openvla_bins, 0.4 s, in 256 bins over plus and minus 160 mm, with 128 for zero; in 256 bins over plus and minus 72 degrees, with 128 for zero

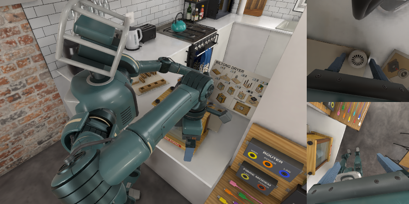R 104 120 569, 0 76 65, -10 65 -76, 110. L 348 -2 1341, 0 76 65, 54 -55 64, 71. Base. Camera 899, 0 -76 -65

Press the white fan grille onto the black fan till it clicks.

128 128 128 128 128 128 255 128 129 128 128 128 128 65 128 128 128
